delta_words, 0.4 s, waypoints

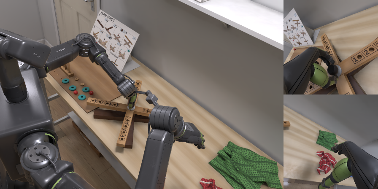R 189 658 479, 0 100 0, 89 0 45, 96, tips 15 -12 123, 21 106 124, 4 106 125, -13 107 122, -28 104 102. L 31 906 912, 0 100 0, -18 0 -98, 35, tips 15 -21 124, 24 -71 126, 6 -71 125, -10 -40 66, -21 -39 60. Base. Camera 1023, 6 67 74, 100 -9 0

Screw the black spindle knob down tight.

R right 0 tipaway 0 L left 1 down 1 away 1 ccw 5 close 24t502476494i498514496m500513496r500500497l500500497 B500500500
